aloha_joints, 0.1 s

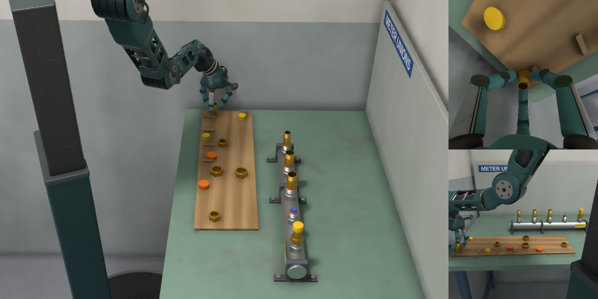R joints -49 26 59 -35 -60 -117, 439 339 863, 2 4 -100, -100 3 -2, 30, tips 0 -24 152, 20 11 152, -20 12 152. Torso joints 811. Base. Camera -158 -1288 1960, 29 75 -60, 93 -36 0
[-0.863, 0.449, 1.023, -0.608, -1.039, -2.034, 0.20, 0.000, -0.024, 0.152, 0.020, 0.011, 0.152, -0.020, 0.012, 0.152, 0.811, 0.000, 0.000, 0.000]

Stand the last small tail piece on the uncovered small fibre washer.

[-0.863, 0.449, 1.024, -0.608, -1.039, -2.034, 0.15, 0.000, -0.020, 0.152, 0.016, 0.008, 0.152, -0.016, 0.010, 0.152, 0.811, 0.000, 0.000, 0.000]
